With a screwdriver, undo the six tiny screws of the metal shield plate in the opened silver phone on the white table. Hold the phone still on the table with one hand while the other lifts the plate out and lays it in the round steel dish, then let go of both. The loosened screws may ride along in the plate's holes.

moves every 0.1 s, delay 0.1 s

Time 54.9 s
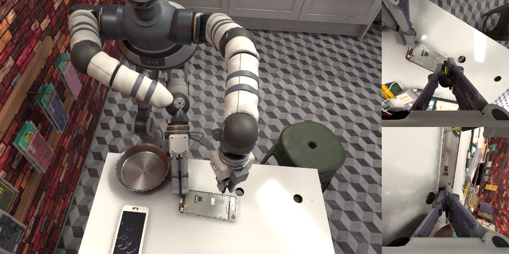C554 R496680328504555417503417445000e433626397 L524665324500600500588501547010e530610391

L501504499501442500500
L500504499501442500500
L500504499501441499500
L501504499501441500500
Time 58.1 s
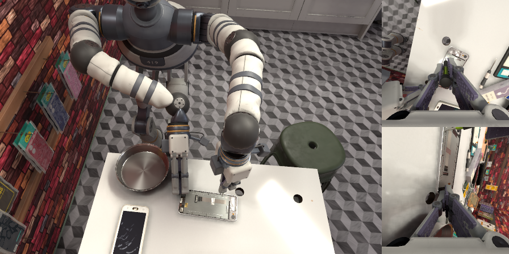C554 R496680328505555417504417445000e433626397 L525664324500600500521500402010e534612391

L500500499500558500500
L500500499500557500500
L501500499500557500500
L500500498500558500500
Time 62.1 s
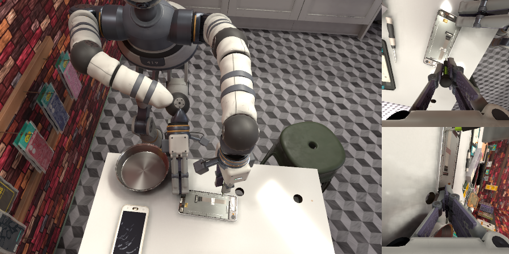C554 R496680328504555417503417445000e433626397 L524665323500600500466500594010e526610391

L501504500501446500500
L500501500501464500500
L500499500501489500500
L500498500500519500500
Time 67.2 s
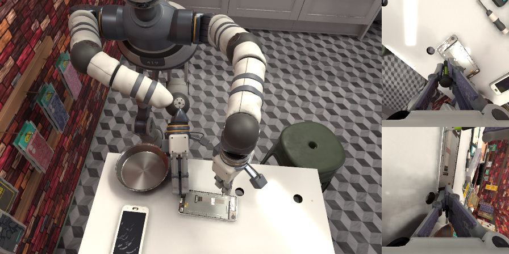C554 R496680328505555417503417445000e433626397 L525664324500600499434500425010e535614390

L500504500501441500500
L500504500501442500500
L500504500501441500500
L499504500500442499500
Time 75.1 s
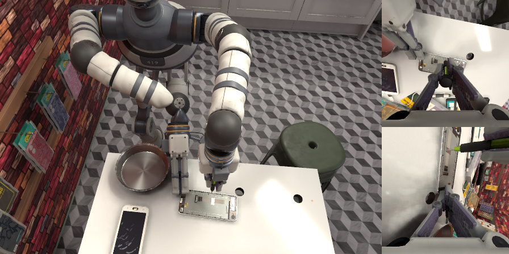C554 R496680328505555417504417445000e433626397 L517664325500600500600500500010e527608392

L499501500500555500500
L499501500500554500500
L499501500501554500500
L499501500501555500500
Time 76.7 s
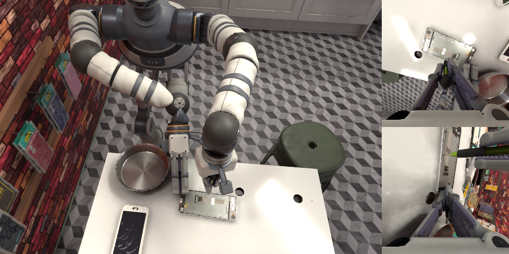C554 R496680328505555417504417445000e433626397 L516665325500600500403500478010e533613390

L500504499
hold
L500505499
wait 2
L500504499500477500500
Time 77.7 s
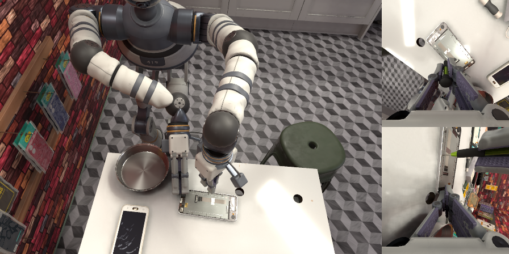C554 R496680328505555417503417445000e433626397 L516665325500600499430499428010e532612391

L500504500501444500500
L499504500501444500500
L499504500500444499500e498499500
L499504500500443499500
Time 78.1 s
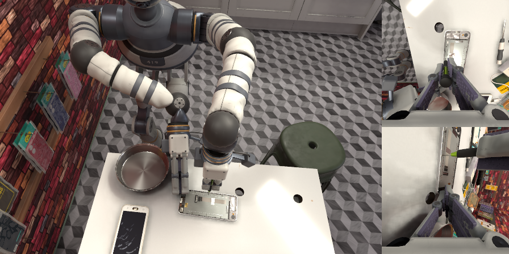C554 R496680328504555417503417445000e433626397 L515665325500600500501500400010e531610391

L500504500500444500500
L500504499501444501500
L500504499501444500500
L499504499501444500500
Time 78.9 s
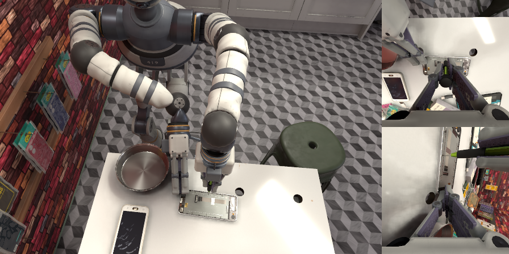C554 R496680328504555417503417445000e433626397 L515665325500600499600500502010e527608392

L500504499501444500500
L500504499501444500500
L500504499501444500500
L500504499500443500500
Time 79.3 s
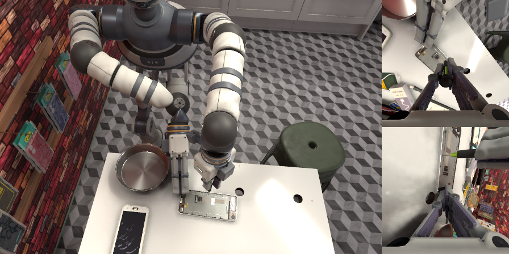C554 R496680328504555417503417445000e433626397 L515665325500600500569500572010e524608392

L500504499500444500500e498500499
L500504499501443500500
L501504499501443500500
L501504499500444500500
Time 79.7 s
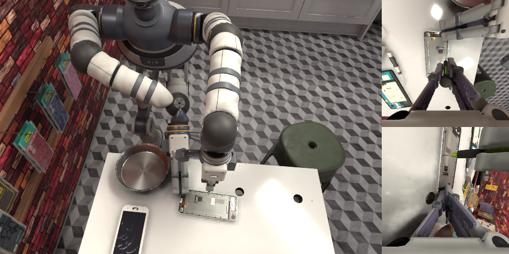C554 R496680328504555417503417445000e433626397 L515665325500600500498500600010e522608392

L501504499500444500500
L501504499501444500500
L500504499501447500500
L500501500500465499500
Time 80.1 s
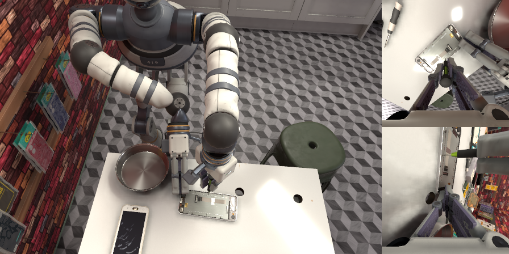C554 R496680328504555417503417445000e433626397 L515665325500600500428500569010e520608392

L500499500500490500500
L500498499500520500500
L500499499500543500500
L499500500500555500500
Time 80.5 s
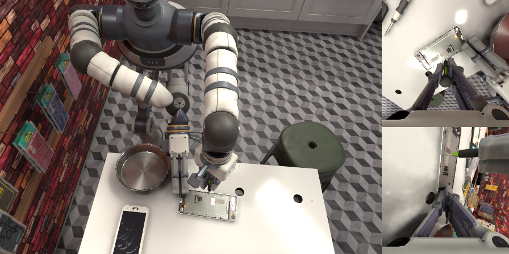C554 R496680328504555417503417445000e433626397 L515664325500600500428500569010e519608392

L499501500500557500500
L500500500500558500500
L500500500500558500500
L500500500500558500500
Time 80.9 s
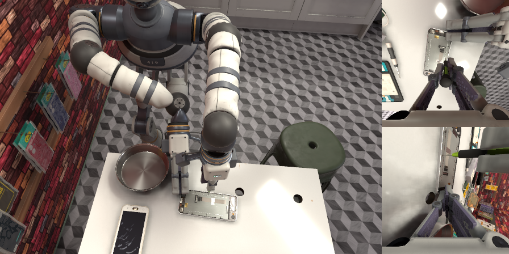C554 R496680328504555417503417445000e433626397 L515664325500600500501500600010e521608392

L500501500500557500500
L500501500500558500500
L500501500500558500500
L500500501500558500500e508502498
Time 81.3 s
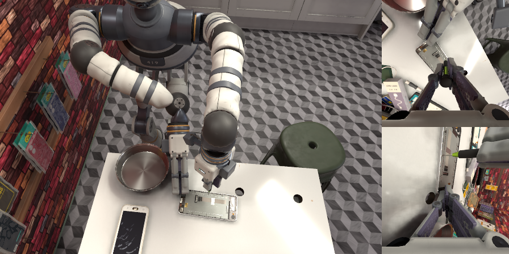C554 R496680328505555417504417445000e433626397 L515664325500600500574500567010e524608392

L500500501500558500500
L500500500500557499500
L500501500500558499500
L501501500501558500500
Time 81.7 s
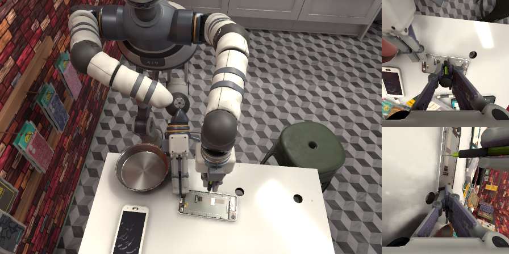C554 R496680328505555417504417445000e433626397 L515664325500600500600500491010e526608392

L501500500501557500500
L501500500500558500500
L500501500500558500500
L501501499500558500500
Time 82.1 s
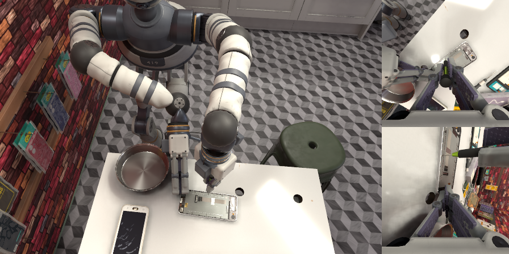C554 R496680328505555417504417445000e433626397 L515664326500600500561500421010e528609392

L501501499500557500500
L501500499500558500500
L500500499500558500500
L500500498500559500500e506506498
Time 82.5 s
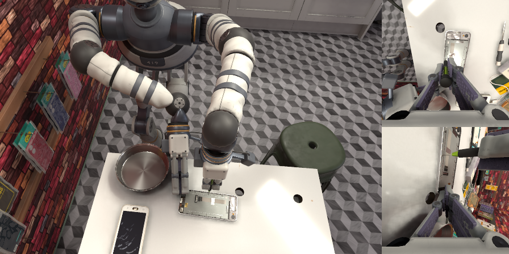C554 R496680328505555417504417445000e433626397 L516664325500600500483500401010e530610391

L501500499500558500500
L501501499500557500500
L500501499500558500500
L499501498500558500500
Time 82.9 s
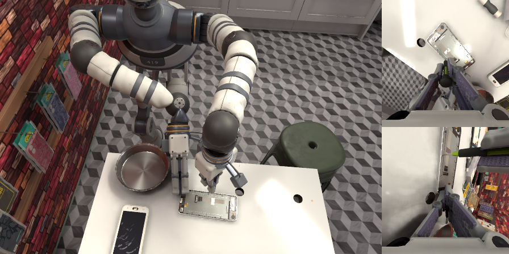C554 R496680328505555417504417445000e433626397 L516664325500600500416500445010e532612390

L499501499500554500500
L500502499500535500500
L500502499
L500503499
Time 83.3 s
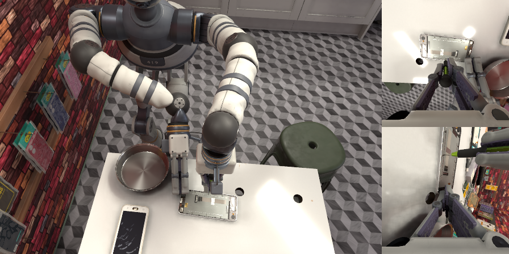C554 R496680328505555417504417445000e433626397 L516665325500600500400500504010e532613390

L500504500
hold
hold
L500504499501500500500
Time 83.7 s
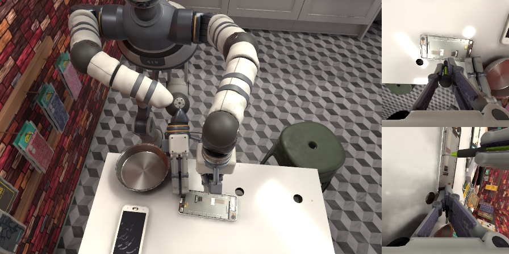C554 R496680328505555417503417445000e433626397 L516665325500600499400500505010e533613390

hold
hold
hold
hold
hold
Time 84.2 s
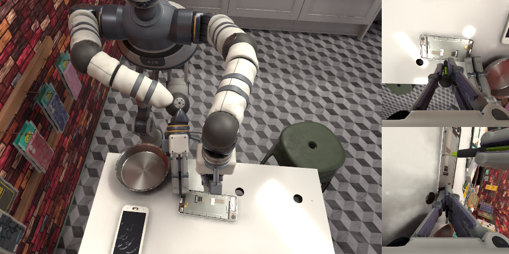C554 R496680328505555417503417445000e433626397 L516665325500600500400500505010e532614390

hold
L500504500500477500500
L500504500500454500500
L500504500501442500500
L500504500501441500500
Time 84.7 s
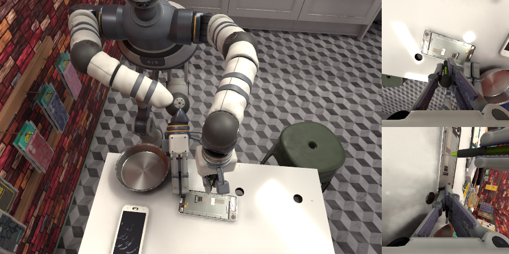C554 R496680328505555417503417445000e433626397 L516665325500600499403500475010e532613390

L500504500500442500500
L500504501500441500500e501498501
L499504500500441500500e500499501
L499504500500442500500
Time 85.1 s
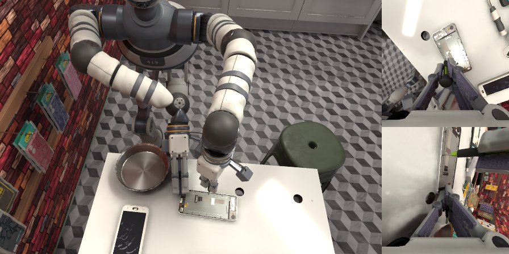C554 R496680328505555417503417445000e433626397 L516665325500600499452500412010e531611391

L499504500500442500500
L499504500500441501500
L499504499501442501500
L499504499501441500500
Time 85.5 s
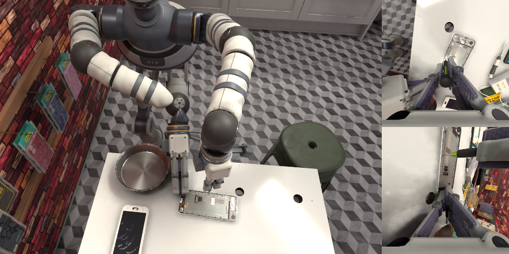C554 R496680328505555417503417445000e433626397 L515665326500600499532499405010e530610392

L499504499501441500500
L499504499500442500500
L499504499500442500500
L499504499500442500500
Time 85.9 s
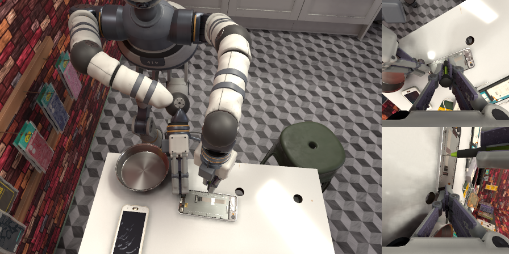C554 R496680328504555417503417445000e433626397 L515665326500600500591500459010e527609392

L500504499500441500500
L500504499500441500500e497500498
L500504498501441500500
L500504498501441500500
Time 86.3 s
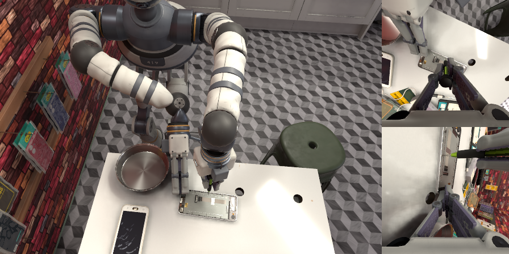C554 R496680328504555417503417445000e433626397 L515665325500600499592500539010e525608392

L500504499500441500500
L500504499500441500500
L501504499500441500500
L501504499501441500500
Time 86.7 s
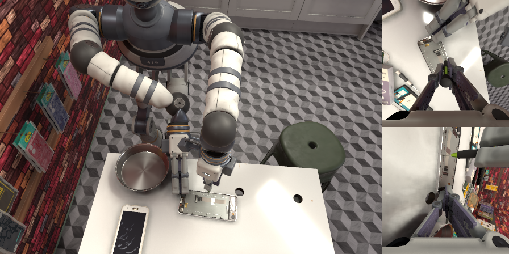C554 R496680328504555417503417445000e433626397 L515665325500600499534501594010e523608392

L501504499501440500500
L501504499501441500500
L501504500500442500500
L500504500500445499500
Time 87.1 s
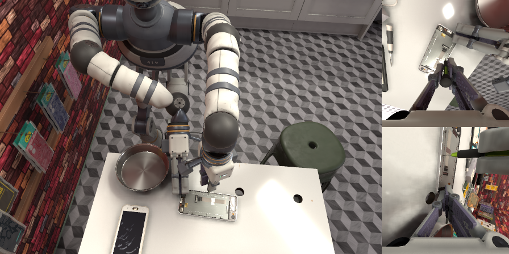C554 R496680328504555417503417445000e433626397 L515665325499600500454500589010e520608392

L500501500501464500500
L500499499501489500500
L500498499500520500500
L500499500500543500500
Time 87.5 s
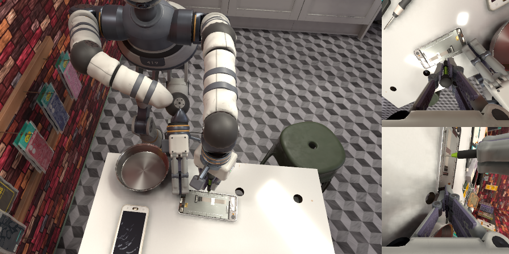C554 R496680328504555417503417445000e433626397 L515664325500600500417500556010e519608392

L499500500500555500500
L500501500500557500500
L500500500500557500500
L500500500500558500500
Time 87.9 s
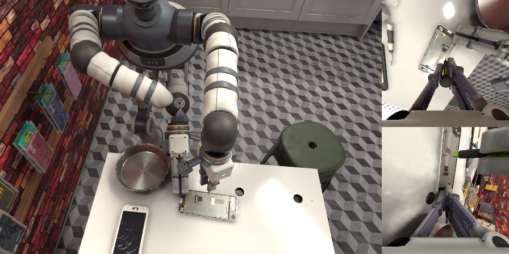C554 R496680328504555417503417445000e433626397 L515664325500600500472500596010e520608392

L499501500500558500500e509501499
L500501500500558500500
L500500500500557500500
L500500501500557500500
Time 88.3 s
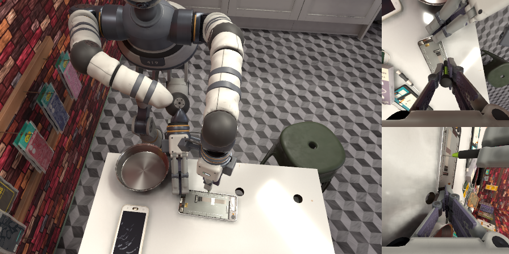C554 R496680328504555417504417445000e433626397 L515664325500600500552500585010e523608392

L500501501500558500500
L500501500500558500500
L500501500500557500500
L501500500500557500500
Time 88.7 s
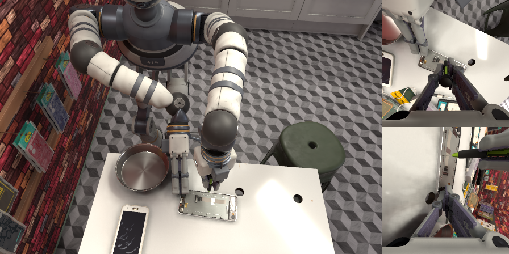C554 R496680328505555417504417445000e433626397 L515664325500600500598500520010e526608392

L501500500500558499500
L501500500500558499500
L500500500500558500500
L501500499500558500500
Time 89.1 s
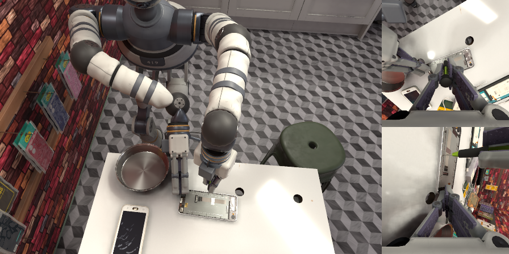C554 R496680328505555417504417445000e433626397 L515664326500600500581500442010e528608392

L501501499500557500500
L501501499500558500500
L500501499500558500500
L500500499500558500500e505506497
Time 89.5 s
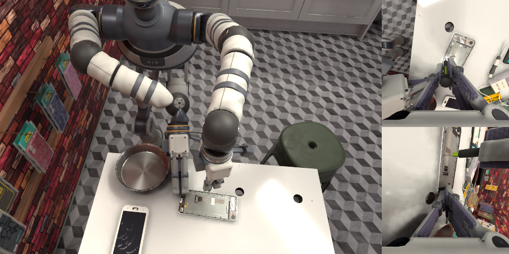C554 R496680328505555417504417445000e433626397 L515664325500600500513500401010e530610391

L501500499500557500500
L501500499500557500500
L500501499500558500500
L500501498500559500500
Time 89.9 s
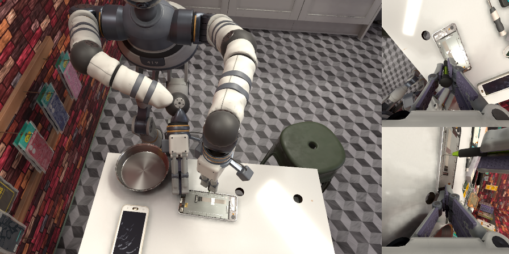C554 R496680328505555417504417445000e433626397 L516664325500600500436500423010e531612391

L500501498500558500500
L500501499500553500500
L499502500500535500500
L500503499
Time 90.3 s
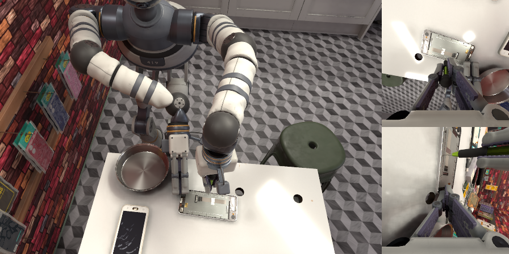C554 R496680328505555417504417445000e433626397 L516664325500600500400500493010e532613390

L500503499
L500504499500500500500
hold
hold
